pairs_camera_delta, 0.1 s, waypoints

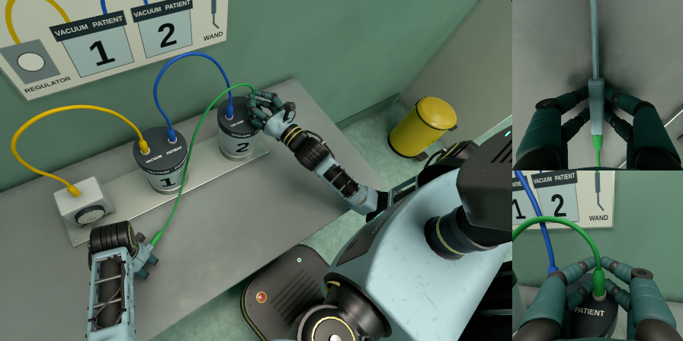R -7 -193 798, -67 -69 27, 72 -54 43, 2, tips 18 -8 131, 19 10 131, -19 14 131, -19 -11 130. L -307 238 758, -14 46 88, -86 -49 12, 12, tips 18 12 129, 19 -16 130, -19 -15 130, -19 13 130. Base. Camera 831, 13 -46 -88

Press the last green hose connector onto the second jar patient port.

R: position x=-3 y=+7 z=+13 rotation rx=+0.0 ry=+0.9 rz=-0.4 grip=-2 thumb thumb_x=+0 thumb_y=+42 thumb_z=-39 index index_x=+0 index_y=-51 index_z=-61 middle middle_x=+0 middle_y=-52 middle_z=-59 ring ring_x=+0 ring_y=+49 ring_z=-59 | L: position x=-1 y=+0 z=+0 rotation rx=-0.3 ry=+0.1 rz=+0.1 grip=-12 thumb thumb_x=+0 thumb_y=-38 thumb_z=-30 index index_x=+0 index_y=+51 index_z=-54 middle middle_x=+0 middle_y=+51 middle_z=-56 ring ring_x=+0 ring_y=-50 ring_z=-55 | base forward=+0 left=-1 turn_left=+0.0
